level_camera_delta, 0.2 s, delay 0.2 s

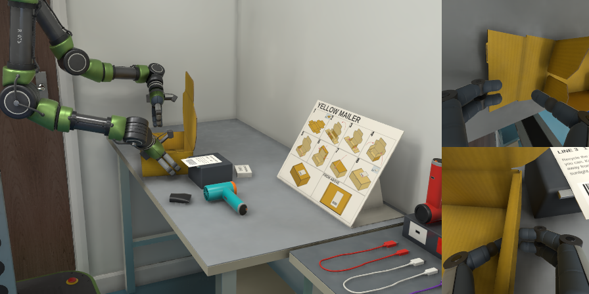R -152 613 1610, 60 77 22, 35 0 -94, 9, tips 0 -14 129, 12 12 131, -12 13 131. L -250 563 1973, 6 95 -32, 18 -32 -93, 42, tips 0 32 130, 12 -27 130, -12 -27 130. Base. Camera 1429, 0 31 95, 100 0 0

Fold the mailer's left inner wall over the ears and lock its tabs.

R500504502499500499497t500501500i500495498m500500500 L497554520502500500504t500500499i500497501m500496501 B500500500
